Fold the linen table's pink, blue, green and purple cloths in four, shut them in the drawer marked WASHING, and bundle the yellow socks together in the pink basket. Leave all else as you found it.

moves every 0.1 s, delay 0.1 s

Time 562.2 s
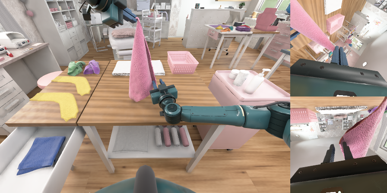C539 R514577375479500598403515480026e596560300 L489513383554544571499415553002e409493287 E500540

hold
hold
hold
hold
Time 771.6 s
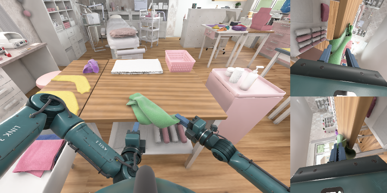C539 R537605345441509580508600495003e613594239 L491610331506531595500405531045e428559307 E500540

R501499515 L500500515e498492502 B485500500
R501500516 L500500515 B484500500
R501500516 L500500516 B484500500
R500500516 L500499516 B483500499
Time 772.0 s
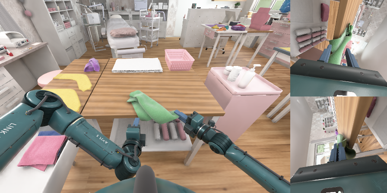C539 R537605352441509580508600495003e612593246 L491610337506531595500405531045e427556307 E500540

R500501516 L500500517 B483500499
R500500516 L500500516 B483500500
R500500516 L500500516 B483500500
R501500517 L500500516e500494501 B484500500
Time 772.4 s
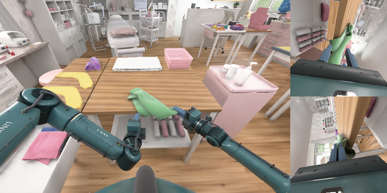C539 R537605359441509580508600495003e612592253 L491610344506531595500405531045e425555307 E500540

R501500516 L500500516 B484500500
R501500515 L501500515 B485500500
R500500514 L500500514 B485500500
R500500514 L500500514 B486500500
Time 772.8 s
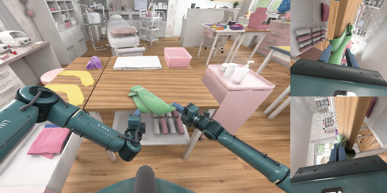C539 R537605366441509580508600495003e611590259 L491610351506531595500405531045e425553308 E500540

R500500513 L500500513 B487500500
R500500512 L500500512 B488500500
R500500510 L500500510 B489500500
R501500509 L500500509 B490500500
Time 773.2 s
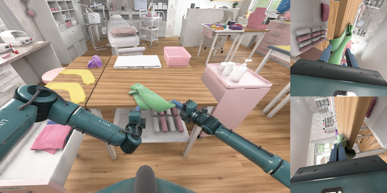C539 R537605371441509580508600495003e611588264 L491610356506531595500405531045e425553308 E500540

R501500508 L500500508e501496501 B492500500
R500501506 L500500506e501496501 B493500500
R500500505 L500500504e501497501 B495500500
R500500503 L500500503 B497500500
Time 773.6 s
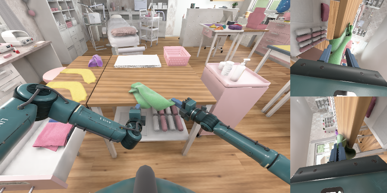C539 R537605374441509580508600495003e610587267 L491611359506531595501405531045e426552308 E500540

R500500502 B498500500
hold
L500500500
hold
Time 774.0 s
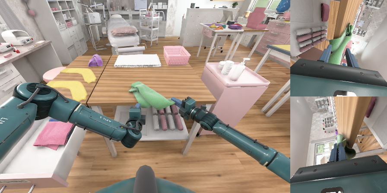C539 R537605375441509580508600495003e610587268 L491610360506531595501405531045e426551309 E500540

hold
hold
L500498504499500500500
L500495509498500500500
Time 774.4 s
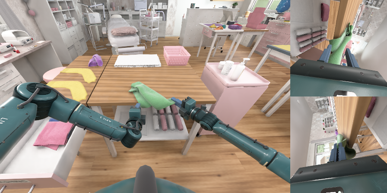C539 R537605375441509580508600495003e610587268 L491610361506531595501405531045e426551309 E500540

L500493514496499500500
L500493517495499500500
L500493519495499500500
L500493520495499500500
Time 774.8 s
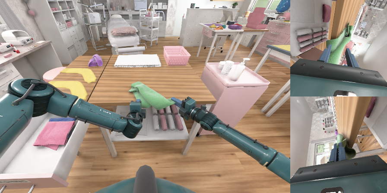C539 R537605375441509580508600495003e610587268 L491607368505537593500407537045e425547309 E500540

L501495520494499500500e504490502
L501496520494499500500e504488502
L501497520495500500500
L500499520496500500500
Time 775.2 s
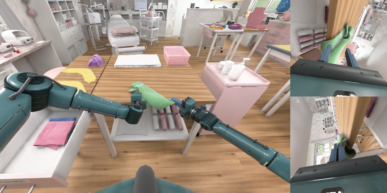C539 R537605375441509580508600495003e610587268 L491605376504545589500410545045e426543310 E500540

L500500521497500500500
L500501521
L500503521
L500504520
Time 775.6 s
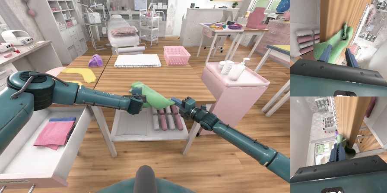C539 R537605375441509580508600495003e610587268 L491606386503547588500412547045e429544310 E500540

L501503515
L500503510
L500502505
hold
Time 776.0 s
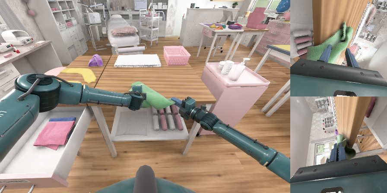C539 R537605375441509580508600495003e610587268 L491607391504547588500412547045e431545311 E500540

hold
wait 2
L500501500
L500502500
L500503500
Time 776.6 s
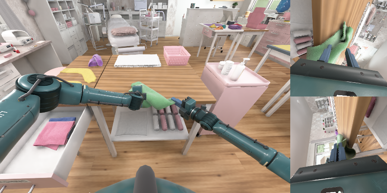C539 R537605375441509580508600495003e610587268 L491607391504547588500412547045e431546311 E500540

L500504500500499500500
L500504500e503498500
L500503500e504499501
L499503500
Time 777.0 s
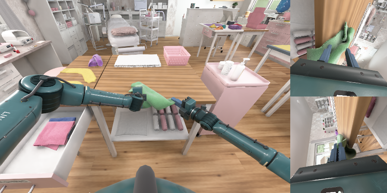C539 R537605375441509580508600495003e610587268 L491609391503547588500412547045e432546311 E500540

L499504500
R500500500 L500500500
hold
hold
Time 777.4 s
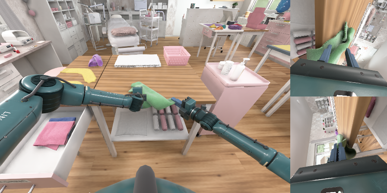C539 R537605375441509580508600495003e610587268 L491609391503547588500412547045e432546311 E500540

hold
hold
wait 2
L500501502
L500501504
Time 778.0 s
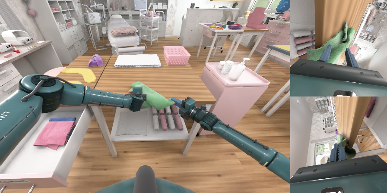C539 R537605375441509580508600495003e610587268 L491609391503547588500412547045e432546311 E500540

L500501506
L500501507
L500501508
L500501507500501500500
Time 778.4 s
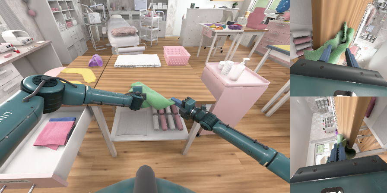C539 R537605375441509580508600495003e610587268 L491609393503547588500412547045e433547311 E500540

L500501506
L500501505
hold
hold
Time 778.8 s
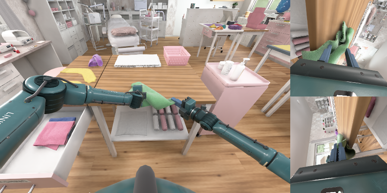C539 R537605375441509580508600495003e610587268 L491609395503547588500412547045e434547311 E500540

hold
L500495499
L500490497
L500488492503499500500
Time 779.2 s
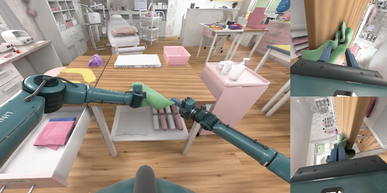C539 R537605375441509580508600495003e610587268 L491607395503547588500412547045e433546311 E500540

L501491485505499500500
L501497480506500500500
L502501477506500500500e495503499
L502503476506500500500e497504499
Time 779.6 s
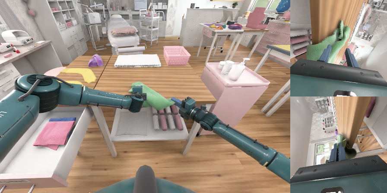C539 R537605375441509580508600495003e610587268 L491605387503540592500408540045e430546310 E500540

L503502476505500500500e498506499
L502504476505500500500e499507499
L502505477506499500500
L502506479507499500500
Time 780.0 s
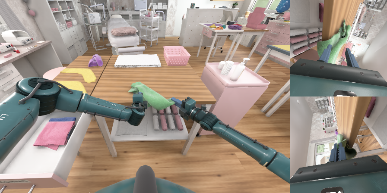C539 R537605375441509580508600495003e610587268 L493607376503532595499405532045e429549310 E500540

L503508481509500501500
L502511487511500501500
L502512493512500500500
L502514496513499500500
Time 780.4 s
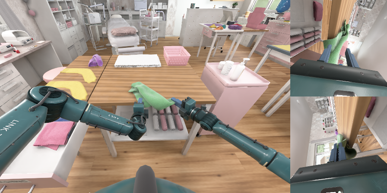C539 R537605375441509580508600495003e610587268 L494611370503517598500402517045e432557309 E500540

L502516497514499500500
L501519498514500500500e511534490
L500520499513500500500e508537486
L499517499510500500500e507531487
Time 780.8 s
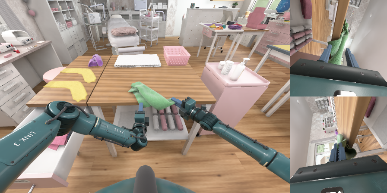C539 R537605375441509580508600495003e610587268 L495618369503497600500400497045e438570305 E500540

L500512499506500500500e507520491
L500506500503500500500e503510495
L500502500
hold
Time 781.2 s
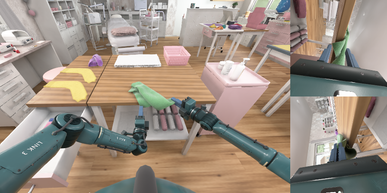C539 R537605375441509580508600495003e610587268 L495622369503491600500400491045e439576302 E500540

hold
L500501501502500500500
L500502502505500500500
L500504502507500500500
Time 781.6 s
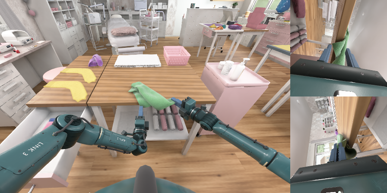C539 R537605375441509580508600495003e610587268 L495622370503488599500401488045e440577302 E500540

L500504503509500500500e510515491
L500505503510499500500e510518487
L499506503510499500500e513519487
L499506502510500500500e517516488
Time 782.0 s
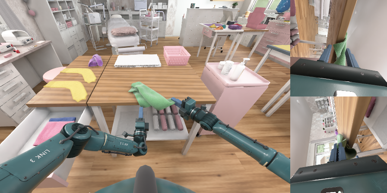C539 R537605375441509580508600495003e610587268 L495624371503474597500403474045e446584297 E500540

L500505502509500500500
L500504502507500500500
L500503501505500500500
L500502501
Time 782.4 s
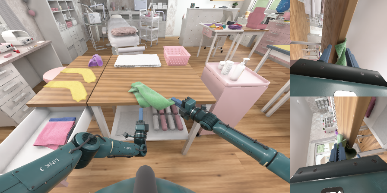C539 R537605375441509580508600495003e610587268 L495626372503463593500407463045e453589293 E500540

hold
hold
hold
L499498499498500500515
L500495498496500500500
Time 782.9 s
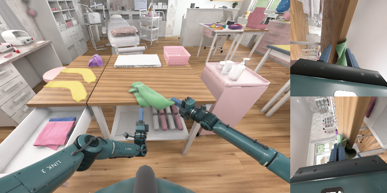C539 R537605375441509580508600495003e610587268 L495626372503463593500407463045e452589293 E500540

L501492498493500500500
L501491499491500500500
L501492499490500500500
L501493499490500500500
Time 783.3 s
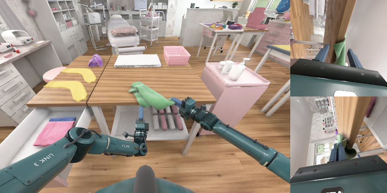C539 R537605375441509580508600495003e610587268 L495623371503474597500403474060e444583298 E500540

L502495501491500500500
L502498504493500500500
L501499509
L501500512499501500500
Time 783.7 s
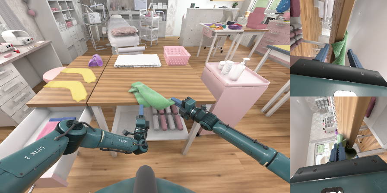C539 R537605375441509580508600495003e610587268 L496621372502486599500401486060e441580300 E500540

L501500513
L501500513
L500500513
L500501513
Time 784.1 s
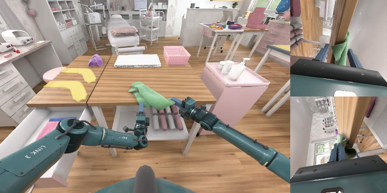C539 R537605375441509580508600495003e610587268 L496621378503486599500401486060e443579300 E500540

L500501510
L501500506
L500500503
hold
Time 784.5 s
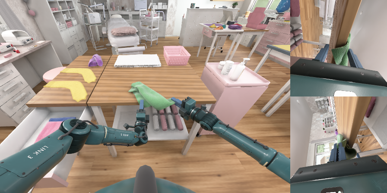C539 R537605375441509580508600495003e610587268 L496621381503486599500401486060e444580300 E500540

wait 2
L500500500
L501500501
L501500503
L501499504
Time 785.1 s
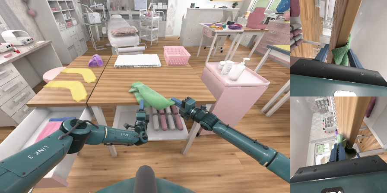C539 R537605375441509580508600495003e610587268 L496621382503486599500401486060e445580300 E500540

L502498504
L502497503
L501496502
L501495501
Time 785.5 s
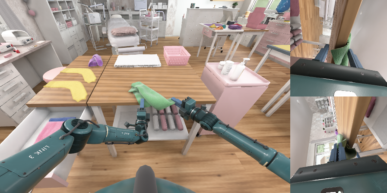C539 R537605375441509580508600495003e610587268 L497620383503486599500401486060e445579301 E500540

L500494500e499493504
L500495498
L500496496
L499498495
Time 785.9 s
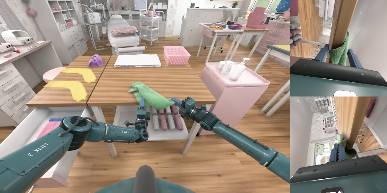C539 R537605375441509580508600495003e610587268 L497618383503486599500401486060e444577302 E500540

L499499495
L499500495
L500500494
L499499494
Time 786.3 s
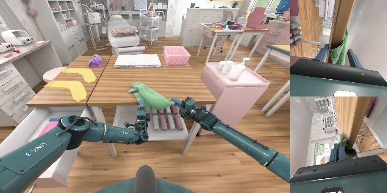C539 R537605375441509580508600495003e610587268 L496618381503486599500401486060e443577302 E500540

L500499494
L499500495
L499500495
L499500496
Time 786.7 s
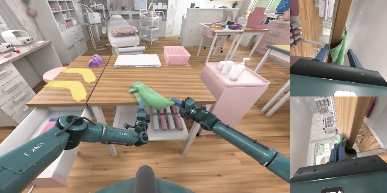C539 R537605375441509580508600495003e610587268 L496618378503486599500401486060e441577302 E500540

L500500497
hold
hold
hold
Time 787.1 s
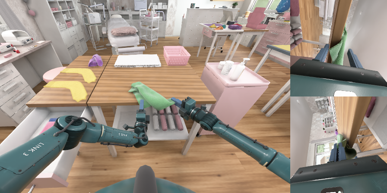C539 R537605375441509580508600495003e610587268 L496618377503486599500401486060e441577302 E500540

L500500499499499500460
L500500498499499500460
L500500498500500500460
L500500498500500500460
L500500498500500500460
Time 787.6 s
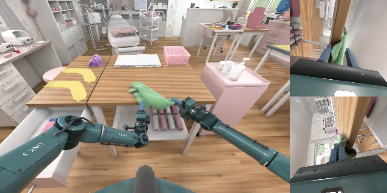C539 R537605375441509580508600495003e610587268 L496618376503487599500401487037e441577302 E500540

L500499498
L500499498
L500499498
hold
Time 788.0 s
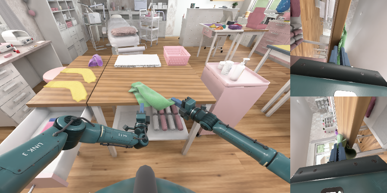C539 R537605375441509580508600495003e610587268 L496617376502487599500401487004e440577302 E500540

hold
hold
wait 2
R500497500498502501500 L499495499497501500500
R500493499497503501500 L497488498494503500500
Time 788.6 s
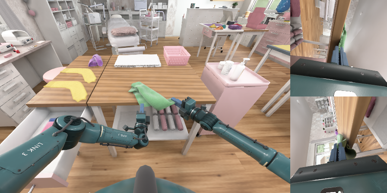C539 R537604375442509581508600494003e609588267 L496617375503488599500401488003e439576302 E500540

R499488498495505502500 L494481498492504500500
R499485498494506502500 L493478498490505500500e472472509
R499483499494506503500 L494475498489505500500e472469508
R500482499494506503500 L494475498489505500500e473470505
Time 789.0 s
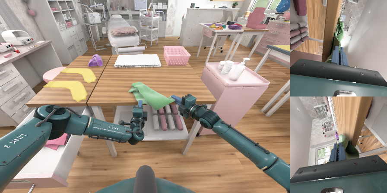C539 R537598374447514584504599486003e607592264 L493608374509502600500400502003e427565305 E500540

R500482500494506502500 L494475499490504500500e475472502
R500482500494506501500 L493475499490504500500e476472500
R500481500494505500500 L493475500491504499500e478473499
R500481500493504500500 L493475500492503499500e481475498
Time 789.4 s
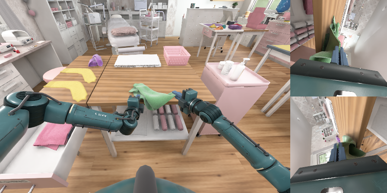C539 R537591374454521586501597477003e603596265 L490597374515517597500401517003e417553306 E500540

R500480501493503500500 L494475500492502499500e484473498
R499480500494503499500 L494474500492502499500e485473497
R499480500494503499500 L494474500492503500500
R498479500493503499500 L493474500492503500500
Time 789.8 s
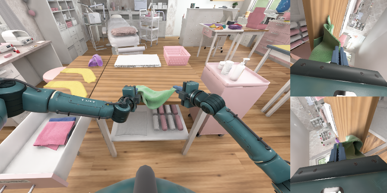C539 R537582374458530586501595468003e602593270 L487587374518528594500404529003e410542304 E500540

R498479501493503499500 L493474500492502499500
R498479500494503499500 L494474500492502499500
R499479500494503499500 L494474500492503499500
R499478500494503499500 L494474500493503499500
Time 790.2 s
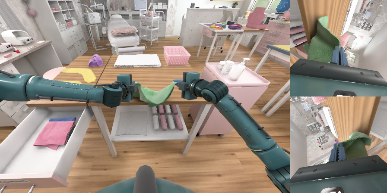C539 R536573374463538585500591459003e600589277 L484575374522539590500408540003e404532301 E500540

R499478500494503499500 L494475500493502499500e491474491
R499477500494503499500 L494474500492502500500
R499476500494502499500 L494473500493502500500
R499476500494502499500 L494474499494502499500
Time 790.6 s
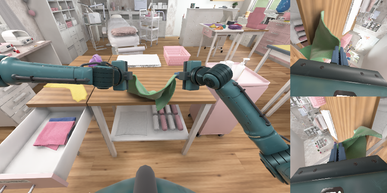C539 R536564374466546582500587451003e598583286 L481564374524548585500413549003e401521297 E500540

R499476500494502499500 L494474499494501499500
R499475499494502499500 L494473499494501499500
R499475498494502499500 L494473498494501499500
R499475498494502499500e488481519 L494474497494502499500e496481489
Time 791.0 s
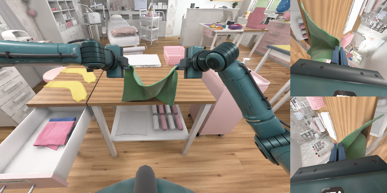C539 R535553373470553579500583444003e595575294 L479553373527554580500417556003e399514293 E500540

R499474498494502498500 L494474497494502499500e497482489
R499473498494503498500 L494473498494501499500e498485491
R499473497494503499500 L494473497494501499500e498488492
R499474497494502499500 L494475497495501499500
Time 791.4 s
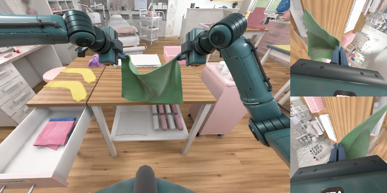C539 R535542372474561575500578437003e590565301 L476542372529560574500423563003e398507289 E500540

R499479498495501499500 L496480498496501499500
R499486498497501499500 L498486499497501500500
R500493499 L499493499498501500500
hold
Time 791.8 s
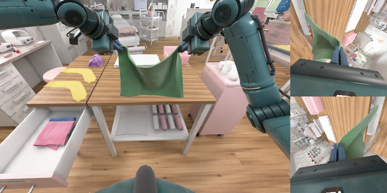C539 R535535371476565572501575433003e587559305 L475535371531563571500425567003e398505287 E500540

hold
hold
hold
L500500500
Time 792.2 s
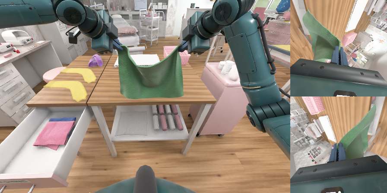C539 R535535371476565572501575433003e587559305 L475535371531564571500426567003e398506287 E500540

hold
hold
hold
hold
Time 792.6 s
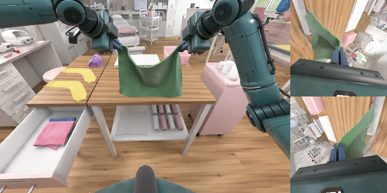C539 R535535371476565572501575433003e587559305 L475535371531564571500426567003e398506287 E500540

hold
hold
hold
hold
